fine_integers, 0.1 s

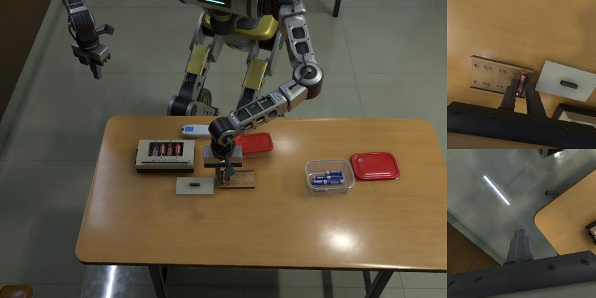R 379 -310 677, 0 0 -100, 11 99 0, 0. L 531 194 549, -1 0 -100, 38 -93 -1, 18. Base. Camera 1350 530 1755, -59 -24 -77, -36 93 -1
37939,-31027,67682,-1653,-31347,28,0,53106,19355,54915,-30787,-6041,75,1790,0,0,0

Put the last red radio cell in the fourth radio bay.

37911,-31021,67668,-1652,-31345,27,40,53106,19355,54315,-30787,-6041,75,1790,-15,1,3
